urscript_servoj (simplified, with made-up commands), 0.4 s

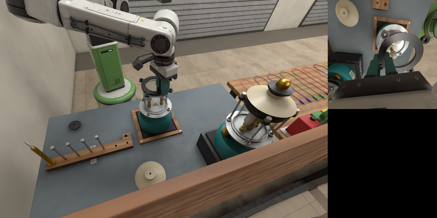R joints 56 107 -96 109 -76 79 138, 746 -7 254, 0 0 -100, -100 -5 0, 18. Torso joints 447. Base. Camera 1107 -257 637, -54 39 -75, 55 83 4
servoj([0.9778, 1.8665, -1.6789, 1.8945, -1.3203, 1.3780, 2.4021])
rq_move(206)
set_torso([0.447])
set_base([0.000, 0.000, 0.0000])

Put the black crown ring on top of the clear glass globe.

servoj([0.9746, 1.8565, -1.6922, 1.8951, -1.3337, 1.3680, 2.4049])
rq_move(176)
set_base([0.000, 0.000, 0.0002])
